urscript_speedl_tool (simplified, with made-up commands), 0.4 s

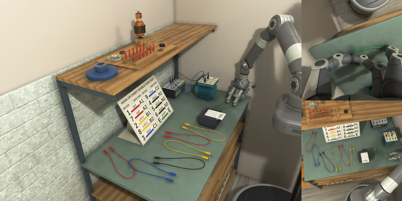R 616 900 1530, -6 100 -5, -81 -8 -58, 0, tips 0 -12 158, 30 98 174, 0 6 161, -30 96 175. Base. Camera 910, -3 49 87, 100 6 0

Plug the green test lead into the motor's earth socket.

speedl(in_tool([0.000, 0.000, 0.000, 0.00, 0.00, 0.00]), a=5)
rq_move(255)
set_thumb([0.000, -0.044, 0.020])
set_index([0.000, 0.043, -0.023])
set_middle([0.000, 0.066, 0.039])
set_ring([0.000, 0.028, -0.016])
set_base([0.000, 0.000, 0.000])
